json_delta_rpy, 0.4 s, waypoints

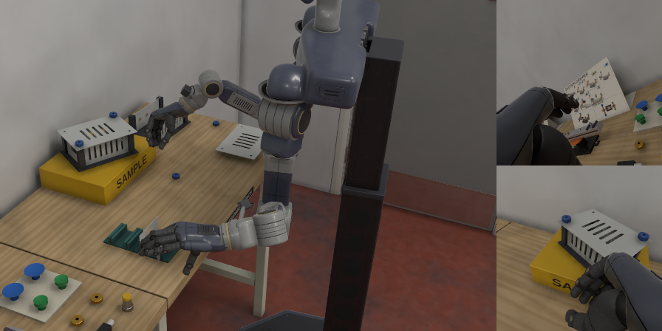R 496 -18 1017, 9 51 -86, 99 -11 3, 15, tips 15 32 125, 21 62 125, 4 62 125, -12 62 122, -27 64 110. L 262 519 1077, 61 21 -77, -72 -26 -64, 96, tips 15 12 123, 21 -106 124, 4 -106 125, -13 -107 122, -28 -104 102. Base. Camera -155 1536 2009, 20 -82 -54, -97 -25 4

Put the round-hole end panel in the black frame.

{"right": {"position": {"x": -39.2, "y": 141.6, "z": -8.3}, "rotation": {"roll": 1.2, "pitch": 0.4, "yaw": 0.8}, "grip": 0.15, "thumb": {"thumb_x": 0.0, "thumb_y": -0.2, "thumb_z": 0.0}, "index": {"index_x": 0.0, "index_y": -0.6, "index_z": 0.5}, "ring": {"ring_x": 0.0, "ring_y": -0.1, "ring_z": 0.0}, "little": {"little_x": -0.1, "little_y": -0.6, "little_z": 0.0}}, "left": {"position": {"x": 0.1, "y": 0.0, "z": -0.1}, "rotation": {"roll": 0.0, "pitch": -0.1, "yaw": 0.0}}, "base": {"forward": 0.1, "left": 0.0, "turn_left": 0.0}}
